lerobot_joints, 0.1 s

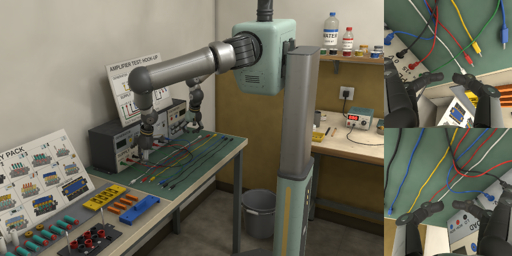R joints 72 29 -105 99 -68 -35 121, 497 -153 85, 24 -11 -97, 78 61 12, 14, tips 0 -16 129, 23 102 129, 0 15 131, -23 101 131. L joints 76 44 -112 98 -49 -27 99, 539 245 85, 27 1 -96, -74 64 -20, 14, tips 0 17 129, 23 -102 130, 0 -15 131, -23 -101 131. Torso joints 930. Base. Camera -407 1434 815, 46 -81 -36, -88 -48 -3
{"right_j1.pos": 71.5, "right_j2.pos": 29.3, "right_j3.pos": -105.5, "right_j4.pos": 98.6, "right_j5.pos": -68.4, "right_j6.pos": -34.8, "right_j7.pos": 120.7, "right_grip.pos": 11, "right_thumb_x.pos": 0.0, "right_thumb_y.pos": -16.5, "right_thumb_z.pos": 128.9, "right_index_x.pos": 23.0, "right_index_y.pos": 102.5, "right_index_z.pos": 129.4, "right_middle_x.pos": 0.0, "right_middle_y.pos": 15.0, "right_middle_z.pos": 130.9, "right_ring_x.pos": -23.0, "right_ring_y.pos": 100.8, "right_ring_z.pos": 130.9, "left_j1.pos": 76.3, "left_j2.pos": 44.1, "left_j3.pos": -111.9, "left_j4.pos": 97.8, "left_j5.pos": -49.4, "left_j6.pos": -26.6, "left_j7.pos": 98.9, "left_grip.pos": 11, "left_thumb_x.pos": 0.0, "left_thumb_y.pos": 17.0, "left_thumb_z.pos": 128.9, "left_index_x.pos": 23.0, "left_index_y.pos": -101.9, "left_index_z.pos": 129.9, "left_middle_x.pos": 0.0, "left_middle_y.pos": -15.0, "left_middle_z.pos": 130.5, "left_ring_x.pos": -23.0, "left_ring_y.pos": -100.6, "left_ring_z.pos": 131.1, "t1.pos": 929.6, "forward.pos": 0.0, "left.pos": 0.0, "turn_left.pos": 0.0}

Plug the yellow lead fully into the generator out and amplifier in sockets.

{"right_j1.pos": 71.1, "right_j2.pos": 36.1, "right_j3.pos": -105.3, "right_j4.pos": 101.6, "right_j5.pos": -71.2, "right_j6.pos": -34.2, "right_j7.pos": 130.9, "right_grip.pos": 11, "right_thumb_x.pos": 0.0, "right_thumb_y.pos": -16.7, "right_thumb_z.pos": 129.8, "right_index_x.pos": 23.0, "right_index_y.pos": 102.5, "right_index_z.pos": 129.5, "right_middle_x.pos": 0.0, "right_middle_y.pos": 15.1, "right_middle_z.pos": 130.8, "right_ring_x.pos": -23.0, "right_ring_y.pos": 103.1, "right_ring_z.pos": 128.6, "left_j1.pos": 74.9, "left_j2.pos": 41.8, "left_j3.pos": -109.8, "left_j4.pos": 99.0, "left_j5.pos": -58.3, "left_j6.pos": -29.7, "left_j7.pos": 116.3, "left_grip.pos": 11, "left_thumb_x.pos": 0.0, "left_thumb_y.pos": 16.8, "left_thumb_z.pos": 129.6, "left_index_x.pos": 23.0, "left_index_y.pos": -102.6, "left_index_z.pos": 129.5, "left_middle_x.pos": 0.0, "left_middle_y.pos": -15.0, "left_middle_z.pos": 131.1, "left_ring_x.pos": -23.0, "left_ring_y.pos": -102.9, "left_ring_z.pos": 128.7, "t1.pos": 930.0, "forward.pos": 0.1, "left.pos": 0.0, "turn_left.pos": 0.0}
